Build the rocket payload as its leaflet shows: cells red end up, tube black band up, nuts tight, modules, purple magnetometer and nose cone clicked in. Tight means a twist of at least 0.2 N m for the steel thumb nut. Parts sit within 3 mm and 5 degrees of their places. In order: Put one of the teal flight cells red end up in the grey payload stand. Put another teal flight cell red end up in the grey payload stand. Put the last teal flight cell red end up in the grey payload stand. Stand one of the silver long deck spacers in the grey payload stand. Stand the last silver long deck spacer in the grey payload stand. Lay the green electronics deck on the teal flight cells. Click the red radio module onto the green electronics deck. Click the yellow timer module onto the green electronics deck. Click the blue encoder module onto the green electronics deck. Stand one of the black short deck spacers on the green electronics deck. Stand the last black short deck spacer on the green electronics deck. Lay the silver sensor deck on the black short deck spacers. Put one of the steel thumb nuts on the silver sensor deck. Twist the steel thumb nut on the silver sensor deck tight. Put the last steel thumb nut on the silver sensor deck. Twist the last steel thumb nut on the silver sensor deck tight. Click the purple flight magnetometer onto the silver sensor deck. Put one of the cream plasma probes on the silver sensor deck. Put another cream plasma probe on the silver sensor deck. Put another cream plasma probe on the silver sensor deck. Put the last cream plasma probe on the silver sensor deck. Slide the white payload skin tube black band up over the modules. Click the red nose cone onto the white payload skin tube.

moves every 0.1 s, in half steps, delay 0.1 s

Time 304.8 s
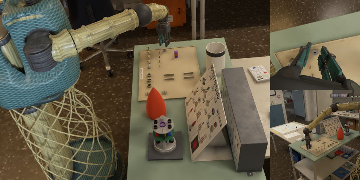C541 R509818723500600500587500450032e482704619

hold
hold
hold
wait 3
R498506491500500500507
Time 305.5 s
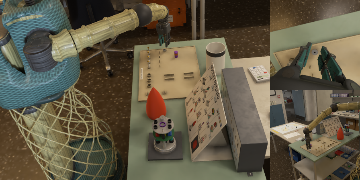C541 R509818722500600500587500450032e482704619

R495514484
R494526479
R495532481500502500500
R497528490e502520493
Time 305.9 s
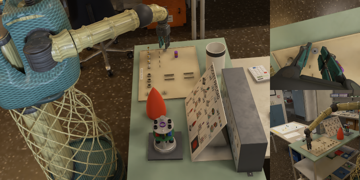C541 R508822719500600500586500450032e484705617

R498520497
R500512500
R498508501
hold
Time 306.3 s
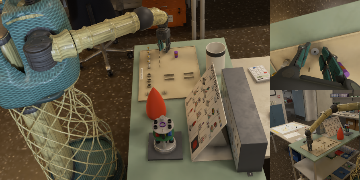C541 R508826718500600500586500449039e483708617

hold
hold
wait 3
R500500500500500500462
hold
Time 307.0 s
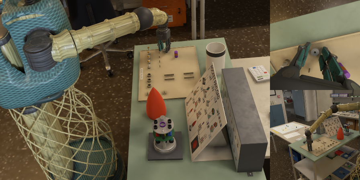C541 R508826718500600500586500449035e483708617

hold
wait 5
R498498501
hold
hold
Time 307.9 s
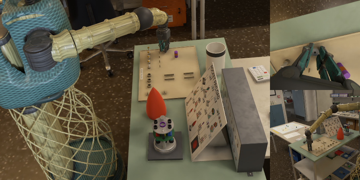C541 R508826719500600500586500449021e483708617

hold
R500486500
R500470497
R500454490
R497446477e519452469
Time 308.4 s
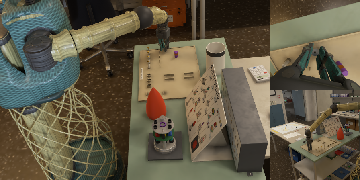C541 R508822718500600500586500449021e485703615

R497442448e529440446
R498442420500502500500e536428426
R498446404e534422414
R495450400e530430412
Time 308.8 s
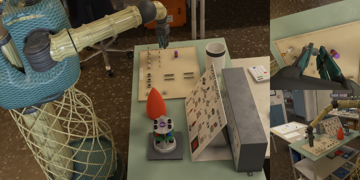C541 R507810706501600501586499449021e491688601

R495456400e525436412
R495460397497502502500e519438411
R496462396e515442412
R496462396498502501500e510446410
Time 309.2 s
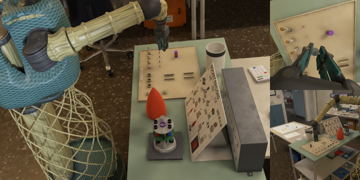C541 R506801684501600501585499448021e495674582

R495464394498502501500e507446405
R494466395e504452408
R494468395500502503500e500454406
R495468394e495458404
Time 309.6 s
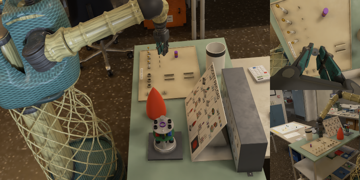C541 R505793662501600501585500447021e496662562

R497468393498502501500e491460405
R497470393e488464405
R494472395498502501500e484466403
R494472393e480470404
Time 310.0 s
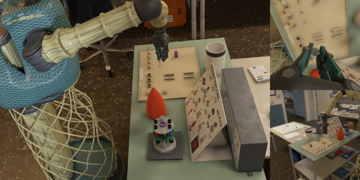C541 R504786639501600501584500446021e493654541

R494472393498502501500e475470400
R495472394e472474400
R495476394498502501500e469478400
R497476393e463480399
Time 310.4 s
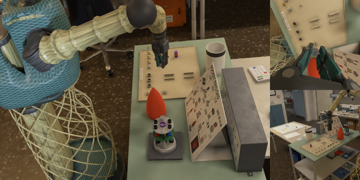C541 R503780616501600501583500445021e487648519

R496478391498502501500e458484398
R494478393e453488399
R494478393498502501500e449492397
R496480391e444496397
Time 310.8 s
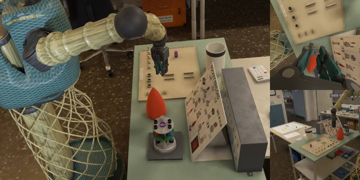C541 R502776593500600501583500444021e477645496

R496482391e439500398
R496482391497502500500e435504401
R494482393e430508402
R494486393498502501500e426514403
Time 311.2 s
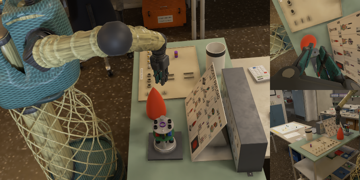C541 R501772569501600501582500443021e462646474

R496488391e423520406
R496490391498502501500e418524409
R496492391e415532412
R496496391497502500500e413542416
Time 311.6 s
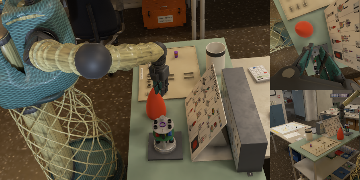C541 R500769543500600501581501442021e444652453

R496500391e411548420
R496504391e409556424
R496514391498502501500e414566433
R495526397e419576439
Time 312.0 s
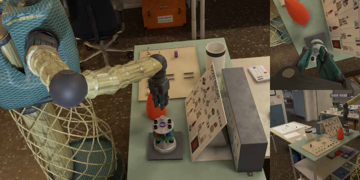C541 R499769523501600501581500441021e424665436

R497540418e444568458
R498548443e469546476
R499542470e491522492
R501528492e502506499
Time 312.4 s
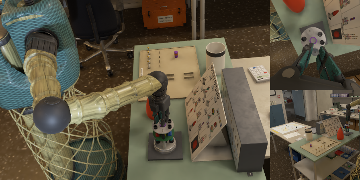C541 R498778507500600501581501441021e416677430

R500514503e507500502
R498508504
hold
hold
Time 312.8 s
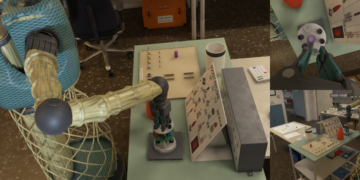C541 R498781506500600500581500441021e417676431

hold
hold
hold
hold
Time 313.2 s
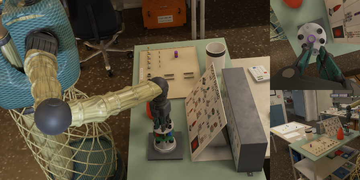C541 R498781506500600501580500441021e417677431

hold
hold
hold
R498500501
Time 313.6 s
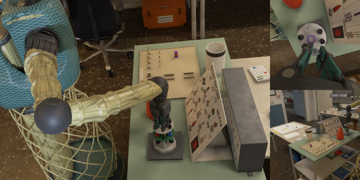C541 R498781506500600500581500441021e417677431

hold
R500498503
hold
hold
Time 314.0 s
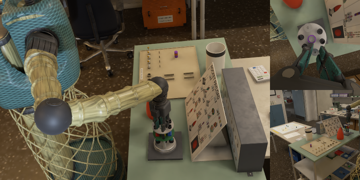C541 R498781506500600500581500441021e417677431

hold
R498500501
R498502501499502498500
R498506501
R500508503500500500500
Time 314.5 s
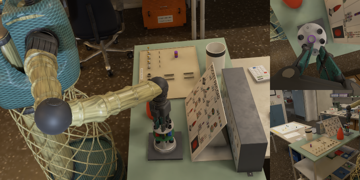C541 R498782506501600500580499440021e417677431

R501510502
R500508500
R498508501
R498508501
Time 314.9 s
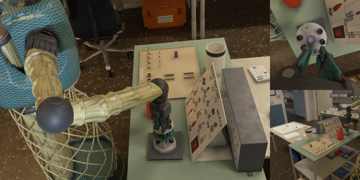C541 R498784506500600500580500440021e418676431

R500508503
R500508503
hold
R498498501
